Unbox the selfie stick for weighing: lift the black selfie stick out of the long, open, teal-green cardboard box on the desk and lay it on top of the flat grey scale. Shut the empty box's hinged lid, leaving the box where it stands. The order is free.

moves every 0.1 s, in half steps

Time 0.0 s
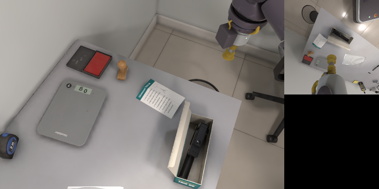C560 R545610335500600500535500406040e558570316

hold
R500510498500496500500
R501526494502492500500
R501550488502484500500
R502570482504476502500
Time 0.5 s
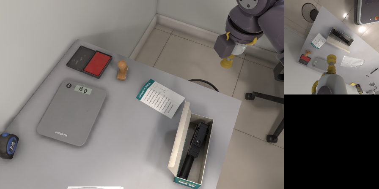C560 R546617334500600501542501409040e559575314

R505588478506468503500
R505598476506466503500
R503602476506464503500
R503600476506464503500
R503600474506464503500
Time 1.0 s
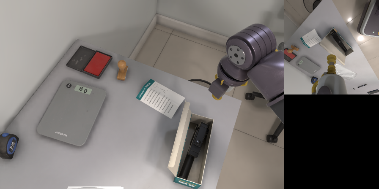C560 R547642328496600505568506427040e562597306

R505600474503464504500
R503598476503466504500
R505592478503468504500
R502574482504474502500
R503550488502482502500
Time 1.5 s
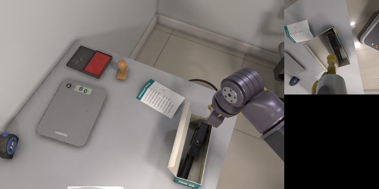C560 R547664323492599506584510447040e566618299

R501528494502490502500
R500514496
hold
hold
hold
R500516500
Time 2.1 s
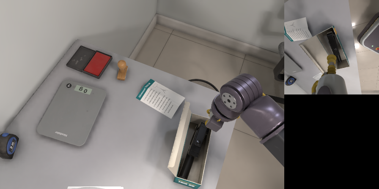C560 R547668322491599507586512450040e566621298

R500534500
R498558500500500502500
R498572500
R496578500502500502500
R496570501502500502460
